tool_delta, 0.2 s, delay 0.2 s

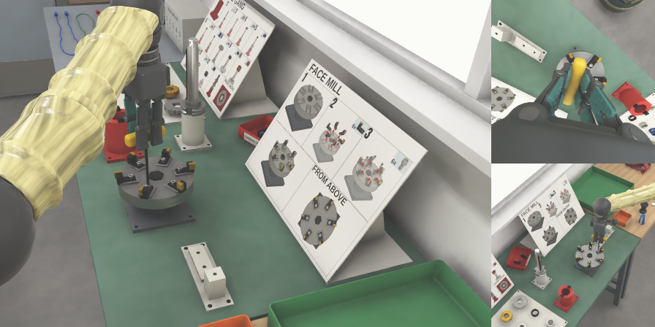R -161 488 845, 0 100 0, -63 0 77, 17. Camera 700, 3 54 84, 100 -5 0

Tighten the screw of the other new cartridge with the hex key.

R500500504500500511484
